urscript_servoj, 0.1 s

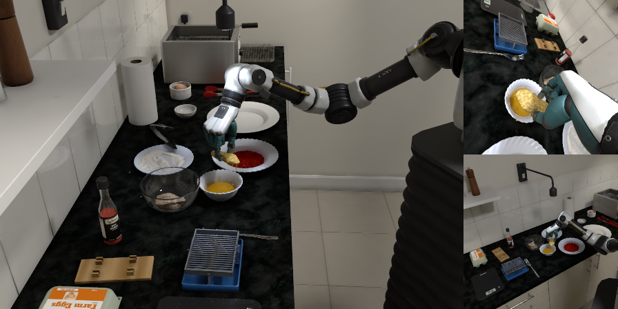R joints 33 37 85 55 -86 -22, 552 -407 122, 0 6 -100, 91 41 2, 13, tips 15 27 124, 15 67 125, 6 44 67, -10 41 59, -21 41 54. Torso joints 428. Base. Camera 1047 696 818, -37 -78 -50, -90 44 -3
servoj([0.5833, 0.6464, 1.4882, 0.9523, -1.4944, -0.3869])
rq_move(221)
set_thumb([0.015, 0.027, 0.124])
set_index([0.015, 0.067, 0.125])
set_middle([0.006, 0.044, 0.067])
set_ring([-0.010, 0.041, 0.059])
set_little([-0.021, 0.041, 0.054])
set_torso([0.428])
set_base([0.000, 0.000, 0.0000])

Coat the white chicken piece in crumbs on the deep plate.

servoj([0.4576, 0.8548, 1.5464, 1.2174, -1.4386, -0.3389])
rq_move(255)
set_thumb([0.015, 0.031, 0.123])
set_index([0.016, 0.063, 0.124])
set_little([-0.021, 0.040, 0.055])
set_base([0.000, 0.000, 0.0001])
